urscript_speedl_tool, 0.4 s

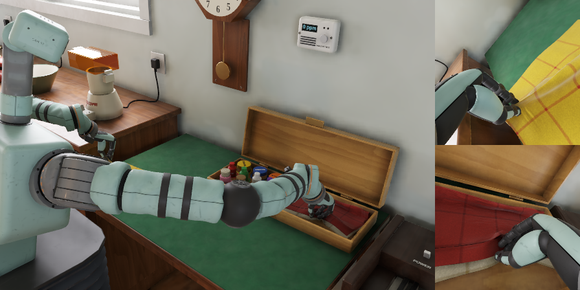R 288 711 976, -15 95 28, 96 7 26, 7, tips 13 29 104, 18 49 105, 4 50 105. L -368 665 1229, 0 100 0, -66 0 -75, 0, tips 14 -29 104, 18 -40 105, 3 -38 105. Base. Camera 733, 0 45 89, 100 0 0

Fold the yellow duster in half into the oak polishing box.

speedl(in_tool([0.002, 0.012, 0.001, 0.08, -0.03, -0.59]), a=5) # right
rq_move(235) # right
set_thumb([0.001, -0.015, 0.006]) # right
set_index([0.000, 0.009, 0.003]) # right
set_middle([0.000, -0.003, 0.001]) # right
speedl(in_tool([0.000, 0.000, 0.000, 0.00, 0.00, 0.00]), a=5) # left
rq_move(255) # left
set_thumb([0.000, 0.000, 0.000]) # left
set_index([0.000, 0.000, 0.000]) # left
set_middle([0.000, 0.000, 0.000]) # left
set_base([0.000, 0.000, 0.000])
